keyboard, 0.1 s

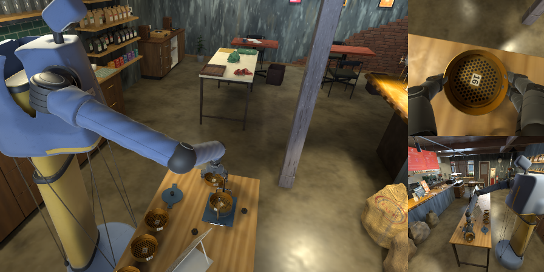R 98 1115 1268, 3 92 39, 99 1 -11, 122, tips 0 -74 178, 15 71 179, -15 71 179. Base. Camera 1146, 2 53 85, 100 -3 0

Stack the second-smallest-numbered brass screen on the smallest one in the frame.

> r12 x15
